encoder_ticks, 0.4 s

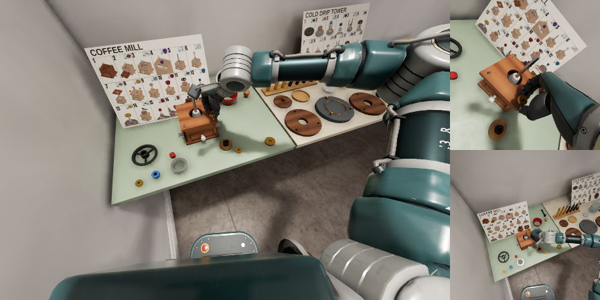R joints 106 36 -105 112 71 -56 55, 530 10 135, -1 0 -100, 87 50 -1, 16, tips 15 31 124, 24 61 125, 6 62 125, -10 43 56, -22 42 51. Torso joints 566. Base. Camera 124 -7 514, 54 -4 -84, -7 -100 0
3256,2461,855,3324,2851,1414,2673,16,15,31,124,24,61,125,6,62,125,-10,43,56,-22,42,51,566,0,0,2048

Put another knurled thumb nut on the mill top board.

3251,2461,854,3324,2844,1417,2676,1,17,46,119,22,52,122,6,54,122,-10,42,56,-21,41,51,566,0,0,2048
